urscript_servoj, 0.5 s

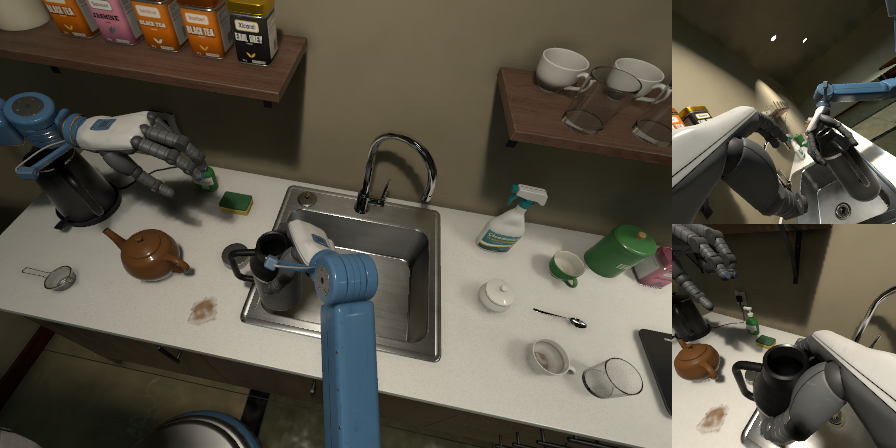R joints -4 34 11 128 63 -79 23, 554 -274 1110, -8 54 -84, 99 15 0, 105, tips 21 4 177, 29 130 178, 5 132 178, -18 126 173, -39 128 154. L joints 78 47 -92 109 -24 22 99, 638 -55 1245, 5 -66 -75, -6 75 -66, 102, tips 22 -4 177, 33 -128 178, 9 -128 178, -14 -57 94, -30 -55 85. Torso joints 583. Camera 211 -446 1775, 59 6 -81, 18 -98 6
servoj([-0.0715, 0.5890, 0.1876, 2.2421, 1.0972, -1.3809, 0.3962]) # right
rq_move(59) # right
set_thumb([0.021, 0.004, 0.177]) # right
set_index([0.029, 0.130, 0.178]) # right
set_middle([0.005, 0.132, 0.178]) # right
set_ring([-0.018, 0.126, 0.173]) # right
set_little([-0.039, 0.128, 0.154]) # right
servoj([1.3657, 0.8131, -1.6018, 1.9046, -0.4202, 0.3884, 1.7357]) # left
rq_move(63) # left
set_thumb([0.022, -0.004, 0.177]) # left
set_index([0.033, -0.128, 0.178]) # left
set_middle([0.009, -0.128, 0.178]) # left
set_ring([-0.014, -0.057, 0.094]) # left
set_little([-0.030, -0.055, 0.085]) # left
set_torso([0.583])

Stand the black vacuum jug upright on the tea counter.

servoj([-0.0654, 0.5202, 0.0015, 2.3816, 0.9845, -1.4070, 0.4712]) # right
rq_move(86) # right
set_thumb([0.024, 0.042, 0.174]) # right
set_index([0.030, 0.109, 0.178]) # right
set_middle([0.006, 0.119, 0.177]) # right
set_ring([-0.018, 0.120, 0.173]) # right
set_little([-0.039, 0.129, 0.154]) # right
servoj([1.3642, 0.8138, -1.6014, 1.9051, -0.4205, 0.3876, 1.7342]) # left
rq_move(64) # left
set_ring([-0.014, -0.058, 0.093]) # left
set_little([-0.030, -0.055, 0.084]) # left
